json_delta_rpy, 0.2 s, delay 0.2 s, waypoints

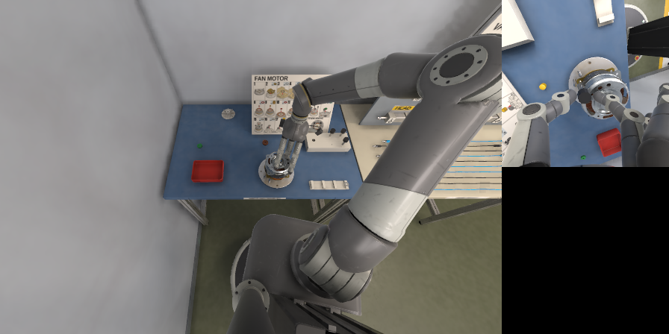R 506 106 139, -16 2 -99, -98 11 17, 30, tips 0 -28 176, 30 124 157, 0 25 178, -30 122 159. Base. Camera 3 170 872, 46 10 -88, 21 -98 0

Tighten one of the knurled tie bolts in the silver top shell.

{"arm": {"position": {"x": -0.3, "y": -0.3, "z": -0.2}, "rotation": {"roll": -0.1, "pitch": 0.0, "yaw": -0.5}, "grip": 0.14, "thumb": {"thumb_x": 0.0, "thumb_y": 4.0, "thumb_z": 0.0}, "index": {"index_x": 0.0, "index_y": -0.2, "index_z": 0.5}, "middle": {"middle_x": 0.0, "middle_y": -5.0, "middle_z": 0.0}, "ring": {"ring_x": 0.0, "ring_y": 3.0, "ring_z": -2.0}}, "base": {"forward": -0.3, "left": 0.0, "turn_left": 0.0}}
